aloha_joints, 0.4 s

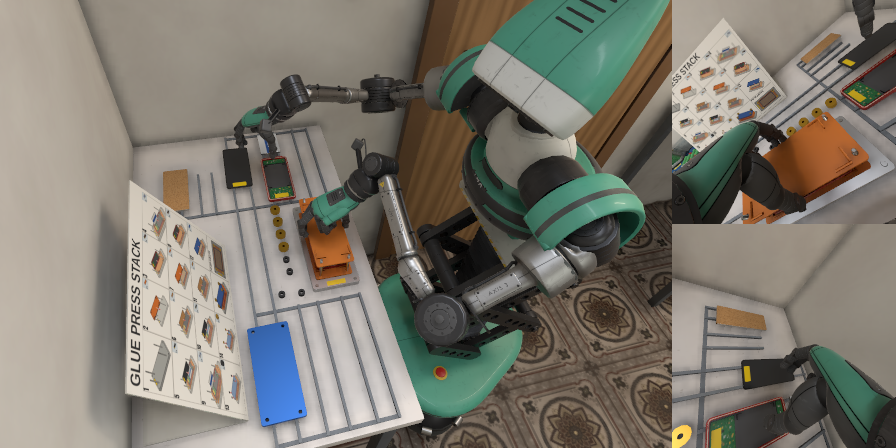R joints 49 44 -26 106 23 -104 61, 566 -322 120, 0 0 -100, 77 -64 -1, 71, tips 15 4 125, 24 90 125, 7 90 125, -10 40 66, -22 39 60. L joints 66 12 -71 111 23 -105 76, 447 -72 76, 1 0 -100, -100 0 -1, 83, tips 15 2 125, 24 -95 126, 7 -96 125, -10 -42 56, -22 -42 51. Torso joints 209. Base. Camera 647 577 948, -20 -59 -78, -97 25 6
[1.158, 0.209, -1.246, 1.939, 0.396, -1.833, 1.332, 0.86, 0.015, 0.002, 0.125, 0.024, -0.095, 0.126, 0.007, -0.096, 0.125, -0.010, -0.042, 0.056, -0.022, -0.042, 0.051, 0.864, 0.762, -0.458, 1.850, 0.410, -1.818, 1.058, 0.74, 0.015, 0.004, 0.125, 0.024, 0.090, 0.125, 0.007, 0.090, 0.125, -0.010, 0.040, 0.066, -0.022, 0.039, 0.060, 0.209, 0.000, 0.000, 0.000]

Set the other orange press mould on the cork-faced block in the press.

[1.177, 0.228, -1.286, 1.932, 0.412, -1.799, 1.364, 0.71, 0.015, -0.018, 0.126, 0.023, -0.085, 0.127, 0.006, -0.085, 0.125, -0.010, -0.042, 0.056, -0.022, -0.042, 0.051, 0.864, 0.761, -0.458, 1.848, 0.410, -1.817, 1.058, 0.74, 0.015, 0.004, 0.125, 0.024, 0.090, 0.125, 0.007, 0.090, 0.125, -0.010, 0.040, 0.066, -0.021, 0.040, 0.059, 0.208, 0.000, 0.000, 0.000]
